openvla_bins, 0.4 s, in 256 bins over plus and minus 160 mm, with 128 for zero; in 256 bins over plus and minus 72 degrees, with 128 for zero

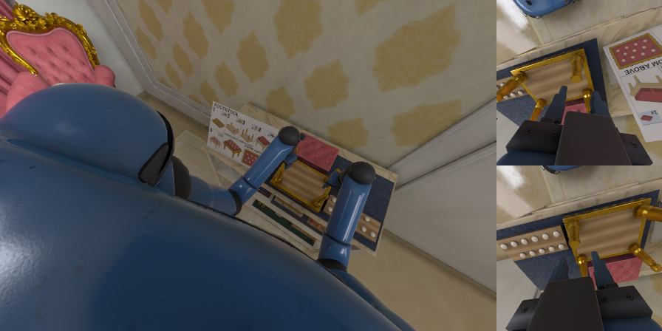R 362 103 722, 6 35 93, -80 -54 26, 46. L 170 -15 788, 12 39 91, -47 -79 39, 46. Base. Camera 916, 0 -49 -87

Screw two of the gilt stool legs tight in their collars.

128 128 128 128 128 128 125 128 128 128 128 128 128 124 125 131 127
